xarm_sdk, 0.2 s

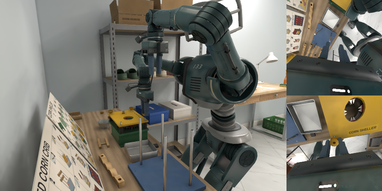R 349 -52 157, 0 0 -100, 26 -97 0, 27. L 330 100 384, 1 0 -100, -86 -50 -1, 30. Base. Camera 508 849 455, -16 -96 -22, -99 17 -2
right.set_servo_cartesian([348.9, -52.2, 157.0, -179.9, 0.1, 14.9])
right.set_gripper_position(205)
left.set_servo_cartesian([329.6, 99.9, 384.0, -179.7, -0.1, -59.7])
left.set_gripper_position(230)
base.move(0.0, 0.0, 0.0)

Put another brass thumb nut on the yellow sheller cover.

right.set_servo_cartesian([350.2, -52.7, 153.0, -179.9, 0.1, 14.9])
right.set_gripper_position(0)
left.set_servo_cartesian([329.6, 100.0, 384.0, -179.7, -0.2, -59.7])
base.move(0.1, 0.2, 0.0)
